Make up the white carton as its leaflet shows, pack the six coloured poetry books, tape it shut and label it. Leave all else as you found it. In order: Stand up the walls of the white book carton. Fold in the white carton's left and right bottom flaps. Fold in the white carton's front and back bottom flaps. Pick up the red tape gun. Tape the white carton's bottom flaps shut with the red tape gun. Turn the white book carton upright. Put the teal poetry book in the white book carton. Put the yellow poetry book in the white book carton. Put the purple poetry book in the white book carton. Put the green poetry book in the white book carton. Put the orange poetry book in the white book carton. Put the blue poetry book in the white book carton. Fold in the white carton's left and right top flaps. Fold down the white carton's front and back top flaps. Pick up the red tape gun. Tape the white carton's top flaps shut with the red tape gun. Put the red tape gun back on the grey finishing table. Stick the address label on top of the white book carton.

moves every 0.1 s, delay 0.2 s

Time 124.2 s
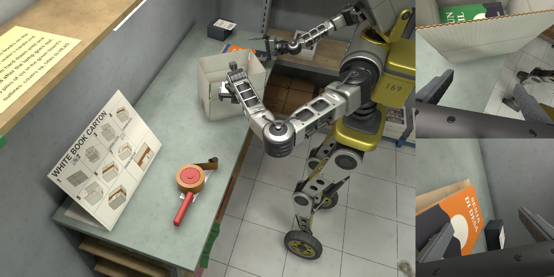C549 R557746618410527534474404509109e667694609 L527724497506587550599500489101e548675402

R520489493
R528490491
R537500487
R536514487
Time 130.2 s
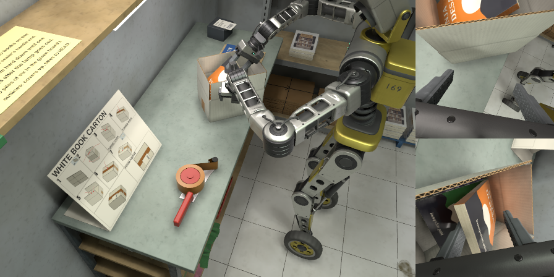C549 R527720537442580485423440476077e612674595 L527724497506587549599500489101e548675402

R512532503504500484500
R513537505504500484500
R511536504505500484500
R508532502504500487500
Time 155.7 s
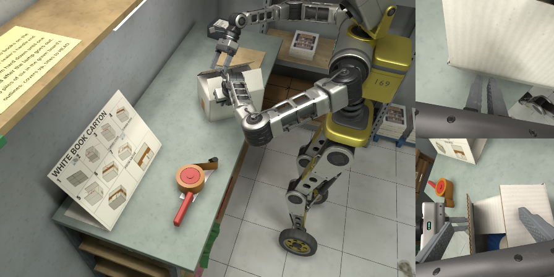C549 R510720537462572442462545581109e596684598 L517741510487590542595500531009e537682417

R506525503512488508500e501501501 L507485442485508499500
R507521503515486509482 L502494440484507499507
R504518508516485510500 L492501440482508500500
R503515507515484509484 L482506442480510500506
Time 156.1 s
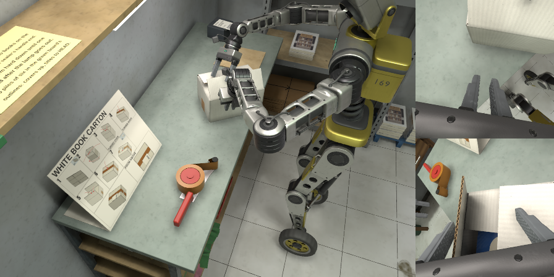C549 R513729535463574443445532577099e598687598 L521730488489595529597504523018e543672402

R500514509513486506500 L475511443481510499500
R496513506511488504495 L471513444482509499505
R486512501508492503500 L470513445482508500500
R478509494505495502500 L470512446482508501506e501497499
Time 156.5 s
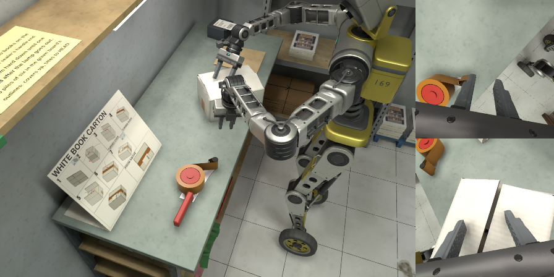C549 R514733537463579452426507567065e597686598 L515731463491599504599509507031e548669395

R482508494502497500500 L469512446483508500500
R492508497 L469511445483508500506
L470511446483508501500
R498506500 L470511447483509501508
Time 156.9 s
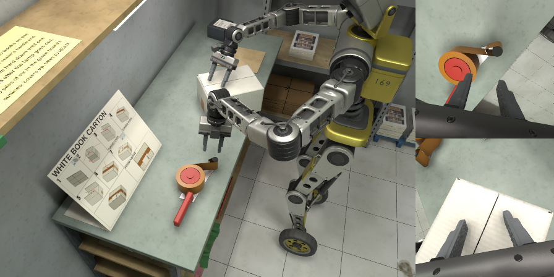C549 R508735536465582454421500561060e592686592 L501737439490597480599509492042e549669394

L471512449481510500500
L473514453479510500504
L477526462481509501500
L483536472485507501500e490513515
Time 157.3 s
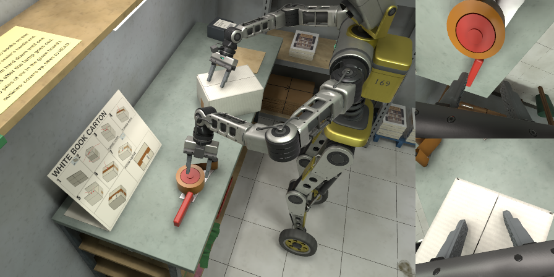C549 R508736536465582454421500561060e592686592 L487742413484587453597504475060e548671396

L490527485492505501500e491508512
L496510496497502501500e496503505
hold
hold
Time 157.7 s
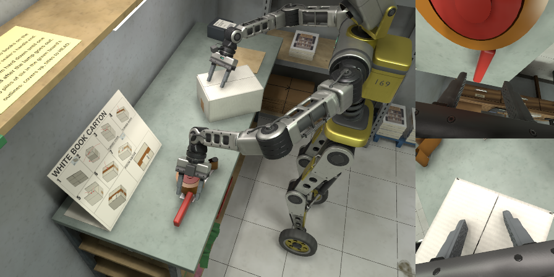C549 R508736536465582454421500561060e592686592 L481753403478577440594500466060e544675400

L496514500500501500500
L493527499500503500500
L495531500
L498528500
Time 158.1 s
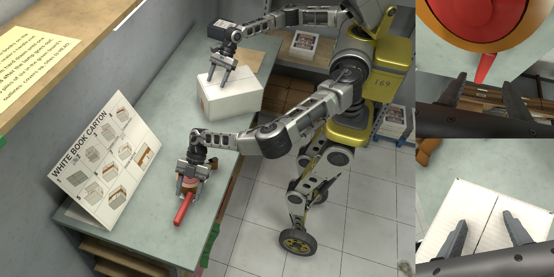C549 R508736536465582454421500561060e592686592 L481755403478577440594500466060e544676401

L499520500
L500512501501500500484
hold
L499502500
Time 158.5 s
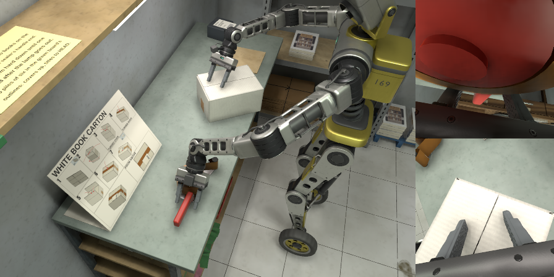C549 R507736536465582454421500561060e592686592 L479767403477577440593500464060e542682406

L499502500
L499502500499500500460
L499502500499500500460
L499502500500500500478
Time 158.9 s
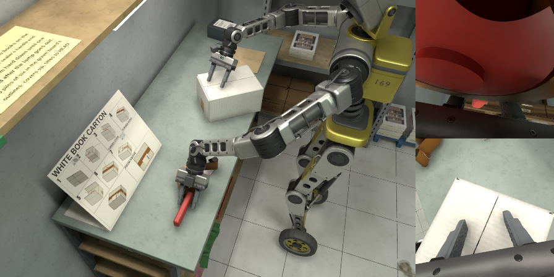C549 R507736536465582454421500561060e592686592 L480768403477577441593500464029e542682406

hold
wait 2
R498506500 L499490500
R498507500 L499478501
L499465509501501501500
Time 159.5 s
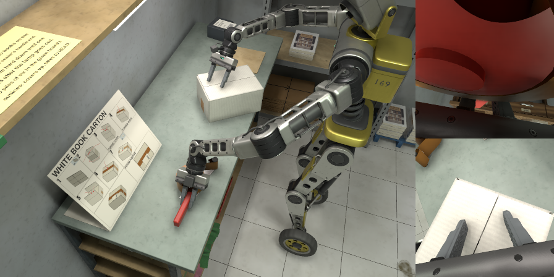C549 R507736536465582454421500561060e592686592 L480767403477577441593500463022e542682406

L498458520502504503500
L488465530505511510500
L476477538509518516500
L475479546510522518500
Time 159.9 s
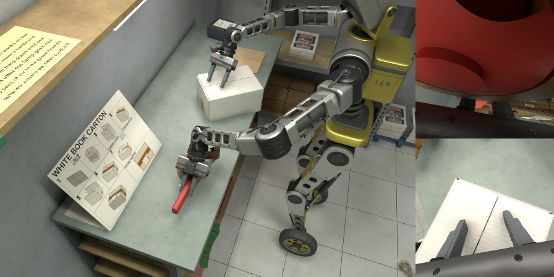C549 R507736536465582454421500561060e592686592 L478750410465576445589508455022e545675400

L479476553510522518500e505494493
L484472558510522518500e503492495
L488470560510522518500
L493468559510522518500
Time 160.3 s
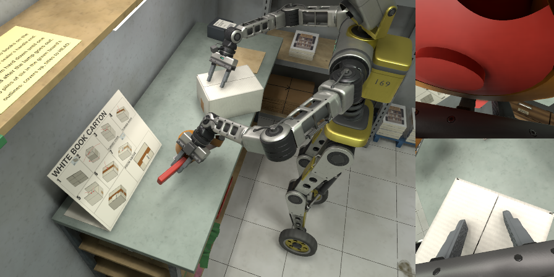C549 R507736536465582454421500561060e592686592 L469740433431567473563538433022e547672397

L497466559510522518500
L502465558510522517500
L506464557510521517500
L510464555509521517500
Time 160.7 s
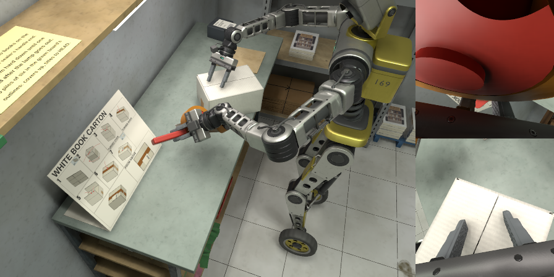C549 R507736536465582454421500561060e592686592 L468727456413549504530559425022e548672396

L514463555509521517500
L519463553509521517500e497502504
L523463552509521517500
L527463549509522517500
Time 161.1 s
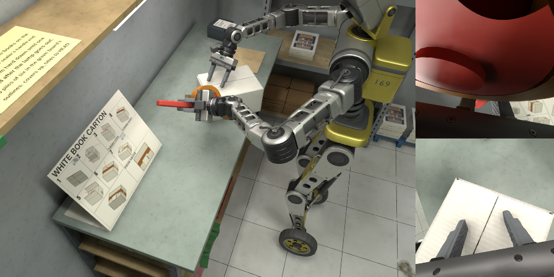C549 R507736536465582454421500561060e592686592 L475708484411518542483572433022e547674397

L532465547509521517500
L536467543507515518500
L539468540505509519500
L542471538504506519500e487510522
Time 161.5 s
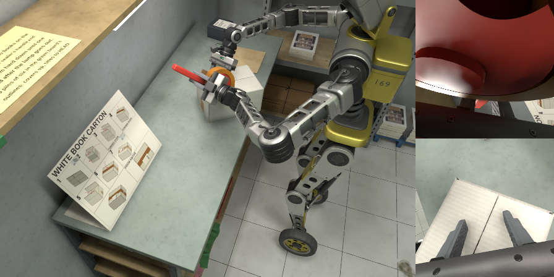C549 R507736536465582454421500561060e592686592 L487694502425492565449570450022e546677399

L545476536504504518500e486511527
L547479535504504519500e488516530
L549483535504504519500e489518533
L550486534504504519500e490518537
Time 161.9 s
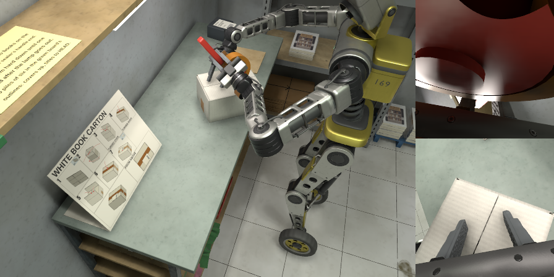C549 R507736536465582454421500561060e592686592 L510681521439464570424551460022e540685412

L552488533504504519500e492518538
L554492530504504520500e496518538
L555496528503504520500e499517538
L552501532501503517500e500516541
